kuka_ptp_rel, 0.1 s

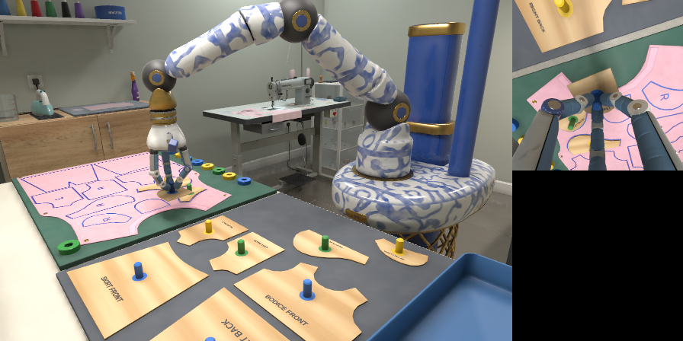R joints 21 44 -12 73 9 63 13, 555 -270 92, 0 0 -100, 68 -73 0, 9, tips 0 -14 146, 11 6 146, -10 5 146. Torso joints 477. Base. Camera 908 480 386, -61 -73 -32, -76 65 -3

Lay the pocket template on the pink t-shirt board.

PTP_REL {A1 1.72, A2 3.29, A3 -0.37, A4 -6.05, A5 0.62, A6 2.76, A7 1.10}
GRIP(0.0)
